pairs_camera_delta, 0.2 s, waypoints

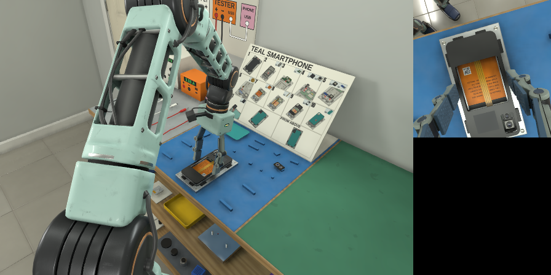R 0 75 907, -16 86 48, -68 -45 58, 76. Base. Camera 647, 0 -80 -60

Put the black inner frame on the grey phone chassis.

position x=+0 y=+2 z=+2 grip=-6 | base forward=+0 left=+0 turn_left=+0.0
